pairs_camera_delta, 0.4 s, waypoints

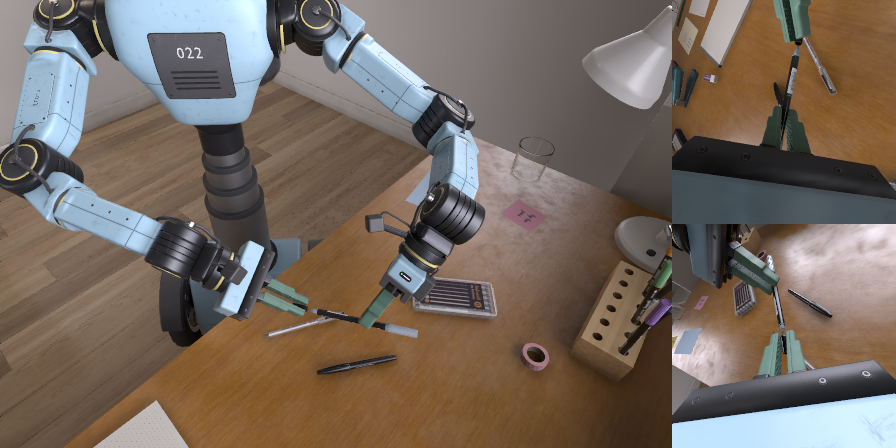R -62 133 684, 83 46 32, -29 84 -45, 9. L 52 148 663, -56 78 27, 26 -15 95, 9. Camera 653, 1 -71 -70

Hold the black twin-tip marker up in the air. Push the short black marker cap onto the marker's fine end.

R: position x=+15 y=+3 z=-4 rotation rx=+0.0 ry=+0.0 rz=+0.1 grip=-9 | L: grip=-9
